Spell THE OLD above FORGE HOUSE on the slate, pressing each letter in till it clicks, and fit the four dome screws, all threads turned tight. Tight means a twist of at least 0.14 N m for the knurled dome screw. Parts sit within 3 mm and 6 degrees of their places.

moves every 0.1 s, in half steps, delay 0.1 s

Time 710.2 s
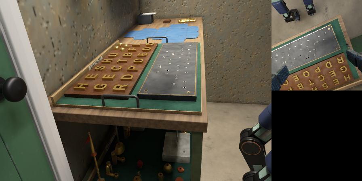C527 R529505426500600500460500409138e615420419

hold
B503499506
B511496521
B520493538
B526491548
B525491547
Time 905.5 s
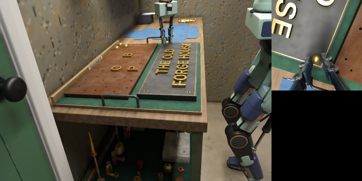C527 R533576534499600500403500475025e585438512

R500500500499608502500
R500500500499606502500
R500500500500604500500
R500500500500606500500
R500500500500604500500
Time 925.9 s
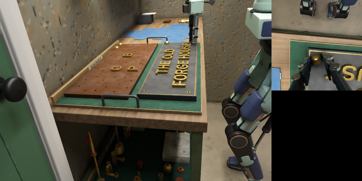C527 R565575526499600500509500400031e603428513

R500500500499392502500
R500500500499390502500
R500500500500392500500
R500500500500390500500
R500500500499392502500
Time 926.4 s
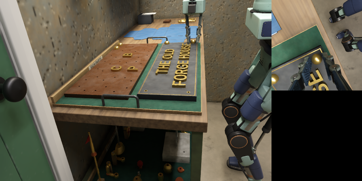C527 R565575526500600500590500456031e606428520

R500500500499404502500
R500500500502426501500
R500500500502466501485
R501500498500514500500
R500500500498556499500
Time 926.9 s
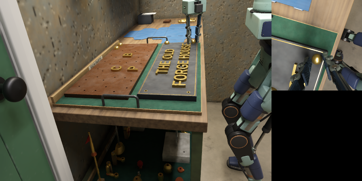C527 R565575526499600500597501526031e608429525

R500500500500588500500
R500500500500606500500
R500500500500610500500
R500500500501610498500
R500500500499610497500
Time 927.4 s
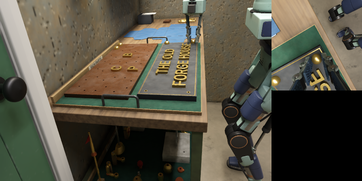C527 R565575526499600500581501442026e606428519

R502500501498610499500
R502500501500610500500
R502500501501596498500
R502500501499574497500
R503500499498532499510
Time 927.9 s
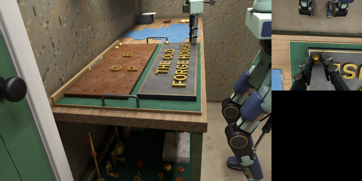C527 R564575526499600500498500400025e603427513

R503500499500486500506
R501500498500444500500
R498500499500410500500
R499500502500394500500
R499500502500388500500
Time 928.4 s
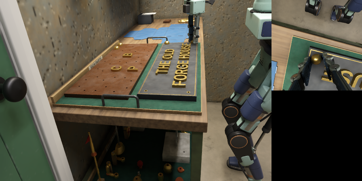C527 R565576526499600500537500407031e604428514

R500500500500390500500
R500500500500388500500
R500500500500390500500
R500500500499392502500
R500500500499404502500
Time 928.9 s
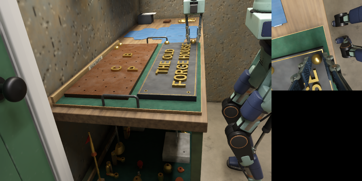C527 R565575526500600500599500485031e606428521

R500500500500428500500
R501500498500466500485
R500500500500512500500
R500500500500556500500
R500500500500590500500
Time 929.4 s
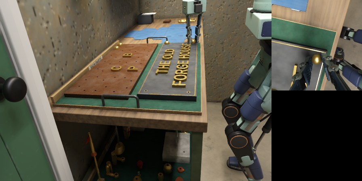C527 R565575526500600500598501522026e608429525

R500500500500608500500
R500500500501610498500
R500500500501610498500
R500500500500610500500
R500500500498608499500
